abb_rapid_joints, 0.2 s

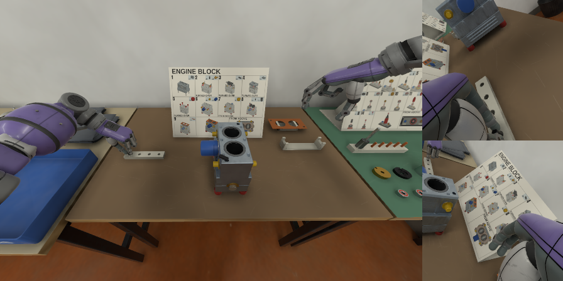R joints 105 69 -54 94 100 -78 -21, 529 -317 1043, 0 0 -100, 71 71 0, 71, tips 15 4 124, 24 89 125, 6 89 125, -10 40 66. L joints 91 47 -55 52 104 -89 -92, 553 334 830, -1 0 -100, 0 100 0, 0, tips 15 -34 125, 17 -54 126, 7 -43 72, -10 -40 64. Torso joints 382. Base. Head 0 45. Camera 182 0 1264, 71 0 -71, 0 -100 0
T_ROB_R: MoveAbsJ [105.4,69.1,-53.7,93.8,99.9,-78.3,-21.4], vmax, fine, tool0;
T_ROB_R: g_MoveTo 70.6;
T_ROB_R: Set_thumb [15.3,3.9,124.2];
T_ROB_R: Set_index [23.6,89.5,125.2];
T_ROB_R: Set_middle [6.2,89.4,125.3];
T_ROB_R: Set_ring [-9.7,40.3,66.2];
T_ROB_L: MoveAbsJ [90.9,47.3,-54.9,51.8,103.8,-89.3,-91.9], vmax, fine, tool0;
T_ROB_L: g_MoveTo 0.0;
T_ROB_L: Set_thumb [15.1,-34.3,124.6];
T_ROB_L: Set_index [16.7,-53.9,126.3];
T_ROB_L: Set_middle [6.7,-43.4,71.9];
T_ROB_L: Set_ring [-9.9,-40.4,63.8];
Set_torso [382.4];
Set_base [0.0,0.0,0.0];
Set_head [0.0,45.0];

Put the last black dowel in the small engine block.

T_ROB_R: g_MoveTo 70.8;
T_ROB_R: Set_thumb [15.3,3.5,124.4];
T_ROB_R: Set_index [23.6,89.9,125.4];
T_ROB_R: Set_ring [-9.8,40.3,66.3];
T_ROB_L: MoveAbsJ [91.1,47.5,-54.8,52.0,103.8,-89.6,-91.7], vmax, fine, tool0;
T_ROB_L: Set_thumb [17.1,-50.1,119.3];
T_ROB_L: Set_index [18.7,-40.9,120.3];
T_ROB_L: Set_middle [6.6,-43.4,68.9];
T_ROB_L: Set_ring [-9.9,-40.4,60.8];
Set_head [0.0,44.9];
